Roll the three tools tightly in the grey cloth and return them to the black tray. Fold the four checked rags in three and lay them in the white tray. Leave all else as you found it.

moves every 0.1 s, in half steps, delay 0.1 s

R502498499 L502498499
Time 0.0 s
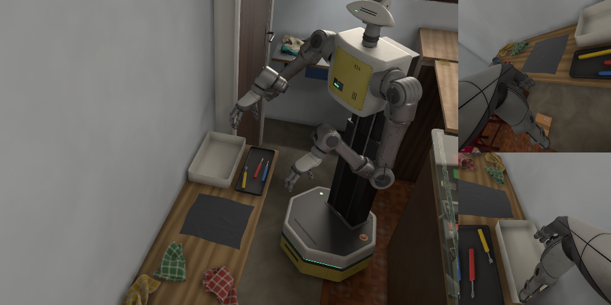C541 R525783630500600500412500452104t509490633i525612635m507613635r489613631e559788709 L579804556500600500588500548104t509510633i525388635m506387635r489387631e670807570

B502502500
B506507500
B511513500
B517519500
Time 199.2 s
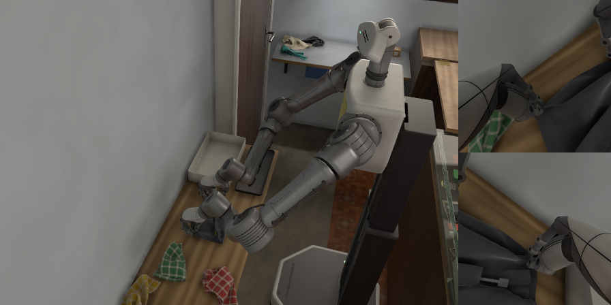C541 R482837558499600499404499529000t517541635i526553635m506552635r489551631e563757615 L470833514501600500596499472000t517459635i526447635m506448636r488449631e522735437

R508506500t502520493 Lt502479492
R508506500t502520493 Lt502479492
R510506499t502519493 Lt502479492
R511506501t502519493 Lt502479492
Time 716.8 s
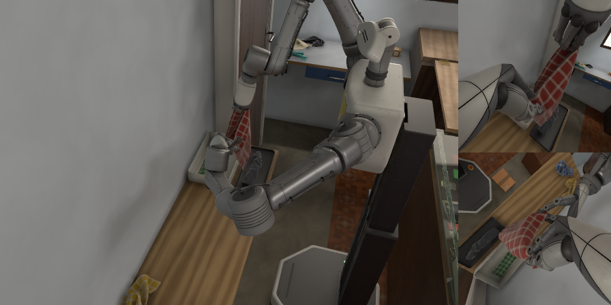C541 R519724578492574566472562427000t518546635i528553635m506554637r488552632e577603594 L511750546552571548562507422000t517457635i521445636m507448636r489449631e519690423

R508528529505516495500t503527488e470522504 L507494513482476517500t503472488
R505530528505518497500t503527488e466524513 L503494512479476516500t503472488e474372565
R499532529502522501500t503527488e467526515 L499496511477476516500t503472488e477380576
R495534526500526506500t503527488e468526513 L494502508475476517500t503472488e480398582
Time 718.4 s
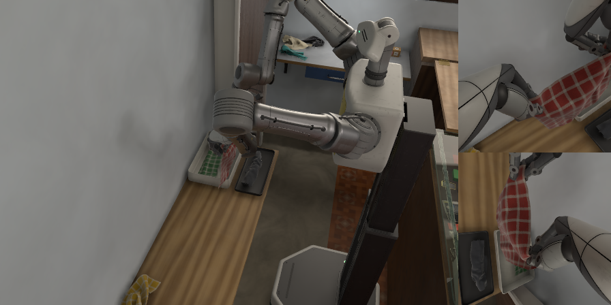C541 R511749593521588543414537466000t518546635i528553635m506553637r488552632e559626625 L499756550508597521591502459000t517457635i521445636m507448635r489449631e509649462

R490516515486528516500t503527488e501566581 L487506507492492502500t503472488e493504527
R490516515485528514500t503527488e503568576 L487506507492494502500t503472488e492506525
R488516518485528514500t503527488e506568569 L486506508492494502500t503472488e494508522
R488514518485528514500t503527488 L486504510493494504500t503472488e492510523
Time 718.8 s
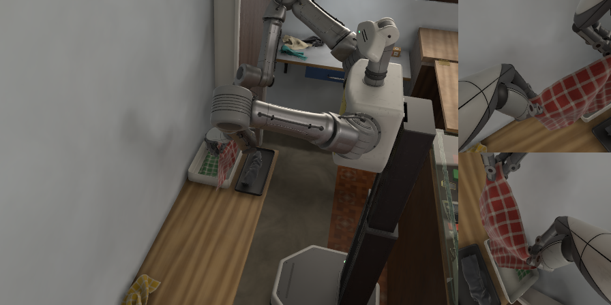C541 R507753596519594528405524482000t518546635i528553635m506552637r488552632e560640643 L495757551506599516593501463000t517457635i521445636m507448635r489449631e507649467

R490512517483528515500t503527488 L486504510493494504500t503472488e492510523
R492510517483526515500t503527488 L488502509494494502500t503472488e494508522
R492512519483526515500t503527488 L489502511496494501500t503472488e495508520
R492510519483528515500t503527488 L489502511494496502500t503472488e495510520
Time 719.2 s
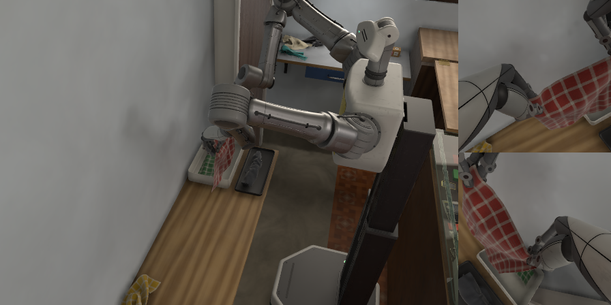C541 R504757600511599511401511503000t518546635i528553635m506552636r488552632e564653656 L491759554503599511595500468000t517457635i521445636m507448635r489449631e506651472

R493510520483528515500t503527488 L489502513494496502500t503472488e493510520
R494508522483528515500t503527488 L490500515496496501500t503472488e493510520
R495508520485524514500t503527488 L490500515496496501500t503472488e495510520
R496506518489520511500t503527488 L493500512t503472488
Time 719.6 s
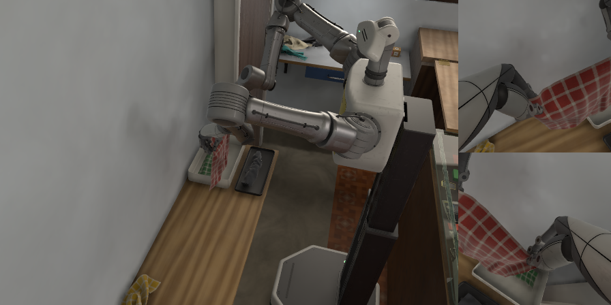C541 R502759604503600499402503520000t518546635i528553635m506552636r488552632e567659662 L488759557503600508596500470000t517457635i521445636m507449635r489449631e505652475

R499502511492514508500t503527488 L496498507499498502500t503472488
R501500504495506505500t503527488 Lt503472488
Rt503527488 Lt503472488
R503498497500500500500t503527488 Lt503472488
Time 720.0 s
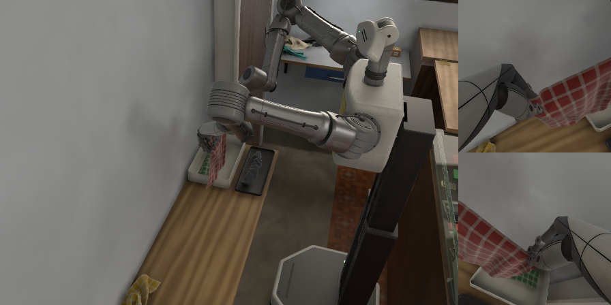C541 R501759606497600494404499528000t518546635i528553635m506552636r488552632e570664666 L487759558502600507596500472000t517457635i521445636m507449635r489449631e505653478

Rt503527488 Lt503472488
Rt503527488 Lt503472488
Rt503527488 Lt503472488
Rt503527488 Lt503472488
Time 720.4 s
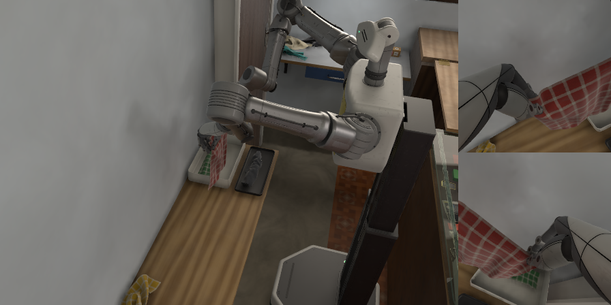C541 R501759605498600494404500528000t518546635i528553635m506552636r488552632e570664666 L487759558502600507596500472000t517457635i521445636m507449635r489449631e505653478

R501498496t503527488 L501498498t503472488
Rt503527488 L501498496t503472488
R501498496t503527488 Lt503472488
Rt503527488 Lt503472488
